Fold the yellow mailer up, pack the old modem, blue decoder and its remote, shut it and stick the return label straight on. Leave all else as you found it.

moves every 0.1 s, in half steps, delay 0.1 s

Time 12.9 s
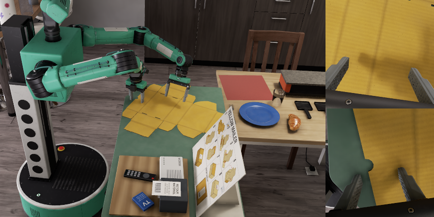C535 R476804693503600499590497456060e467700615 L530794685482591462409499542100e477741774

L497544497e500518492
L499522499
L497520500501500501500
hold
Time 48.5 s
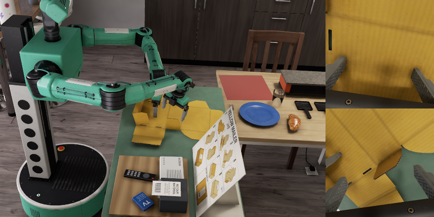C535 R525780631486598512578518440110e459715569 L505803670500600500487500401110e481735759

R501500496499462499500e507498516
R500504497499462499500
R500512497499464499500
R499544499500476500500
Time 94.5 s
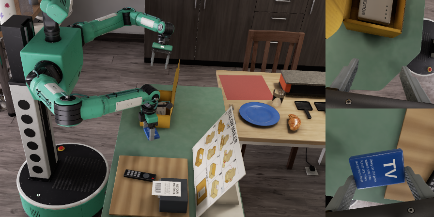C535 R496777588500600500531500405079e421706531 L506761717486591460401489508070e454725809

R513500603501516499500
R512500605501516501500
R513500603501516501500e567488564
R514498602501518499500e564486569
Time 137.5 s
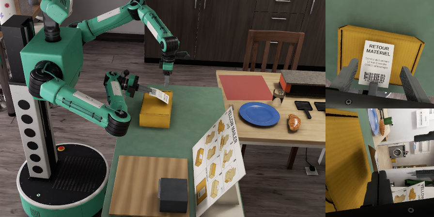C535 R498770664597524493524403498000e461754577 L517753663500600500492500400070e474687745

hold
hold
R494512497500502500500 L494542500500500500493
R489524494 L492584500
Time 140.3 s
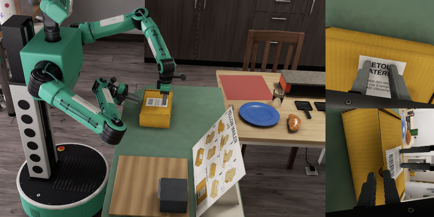C535 R481787664590544508544410504013e455762571 L515783663500600500492500400030e479701744

R513520499 L452504506
L451504507e496490510
L455504506
L456502504
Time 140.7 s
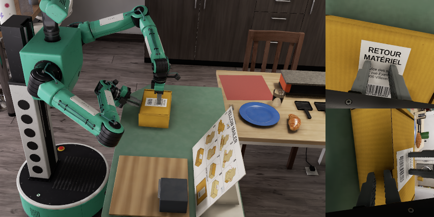C535 R482791664587549511549413506014e454762568 L507784664501600500492500400030e478698747

L453502504
L455502506
L456502504
L458502503e496490504
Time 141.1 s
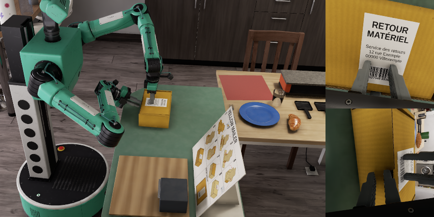C535 R483791664587549511549413506014e454762568 L498784665501600500492500400030e477696749

L472502503
hold
hold
hold
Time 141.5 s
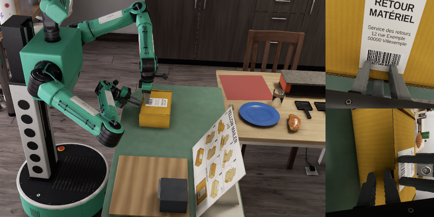C535 R483791664586549511549413506014e454762568 L492784665500600500492500400030e477694749

R489484494499502507500 L499502501
R477462486499502513500 L499500501
R482438476499504516500 L500484503
R490424465497506520500 L504462504
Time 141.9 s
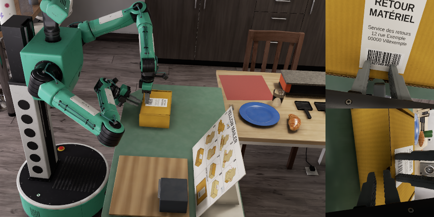C535 R481787663584553510553415506013e454760567 L492784665500600500492500400030e477694749

R497420458499508521500e497440469 L520434514
R503422455499508518500 L534420528499500499500
R507422450497508517500 L543420545497500500500e482478552
R507430453499508516500 L544428558493500501500e480486562
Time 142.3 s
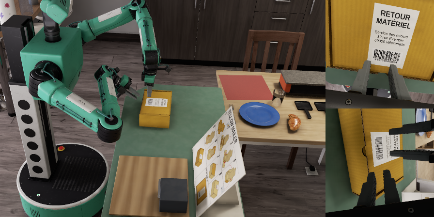C535 R480771653576565505565424504013e454748561 L496772668500600500492500400030e474690754

R504458473500506508500 L541442569490500501500e480498576
R501484493 L540450579487500501500e478506585
L538454583486500500500e475512585
L535458578487500501500e475514574
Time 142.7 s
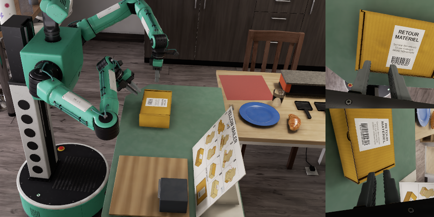C535 R481761647571571502571429501013e452741556 L504760681499600494492493401030e469688771

L520474548493500501500
L506490514
hold
hold
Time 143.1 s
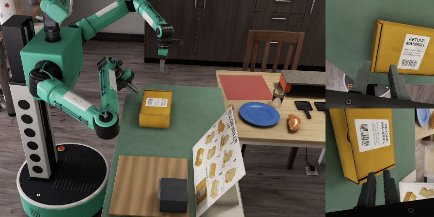C535 R482761647571571502571429502013e452741557 L510753694498599486492485401030e465690782

hold
hold
hold
hold
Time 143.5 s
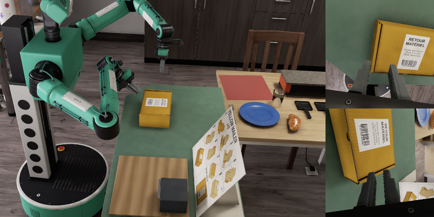C535 R482761647571571502571429502013e452741557 L510753694499599486492486401030e465690781

hold
hold
hold
hold
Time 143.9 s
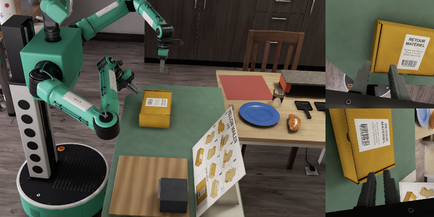C535 R482761647571571502571429502013e452741557 L510753694499599486492486401030e465690781

hold
hold
hold
hold
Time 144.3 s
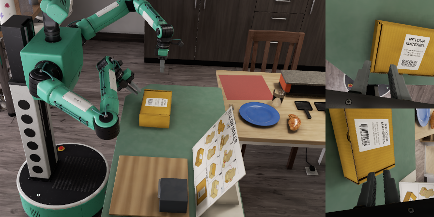C535 R482761647571571502571429502013e452741557 L510753694499599486492486401030e465690781

done
